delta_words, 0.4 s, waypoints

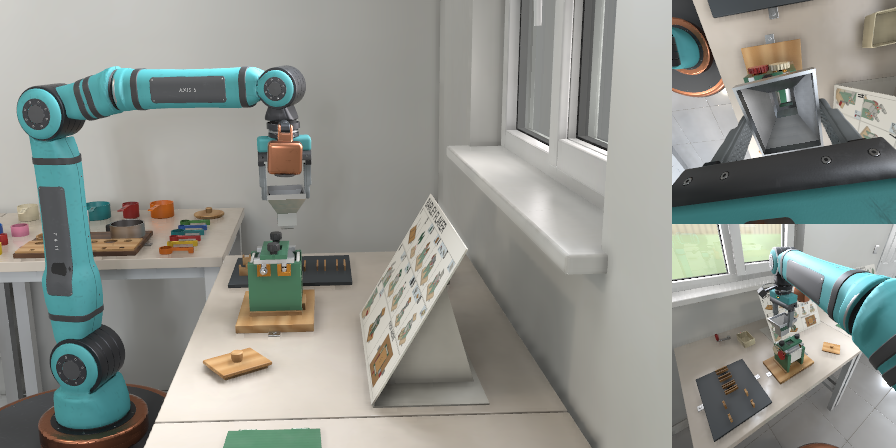R -114 333 1628, 0 100 2, 99 0 11, 79. Camera 586, 0 24 97, 100 2 0

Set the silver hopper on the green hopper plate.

R left 25 down 26 near 26 tipnear 1 cw 5 close 10
